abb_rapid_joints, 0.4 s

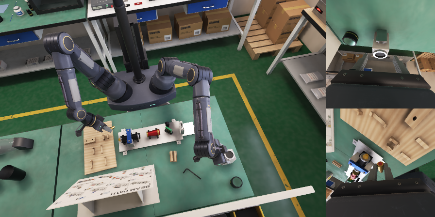R joints -35 12 -53 125 19 47 18, 343 -214 98, 5 39 -92, -73 -61 -30, 19. L joints 4 51 8 59 -63 82 -71, 616 365 125, -1 58 -82, -100 -2 0, 74. Torso joints 498. Base. Camera 820 74 1049, -50 4 -87, 18 98 -6
T_ROB_R: MoveAbsJ [-35.4,12.5,-53.2,124.9,18.7,47.0,17.5], vmax, fine, tool0;
T_ROB_R: g_MoveTo 18.5;
T_ROB_L: MoveAbsJ [3.8,51.4,8.3,58.8,-62.6,82.4,-70.7], vmax, fine, tool0;
T_ROB_L: g_MoveTo 74.0;
Set_torso [498.4];
Set_base [0.0,0.0,0.0];

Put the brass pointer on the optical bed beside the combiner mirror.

T_ROB_R: MoveAbsJ [-43.8,7.1,-45.5,130.2,7.8,38.7,6.0], vmax, fine, tool0;
T_ROB_R: g_MoveTo 0.0;
Set_base [-0.1,0.1,0.0];
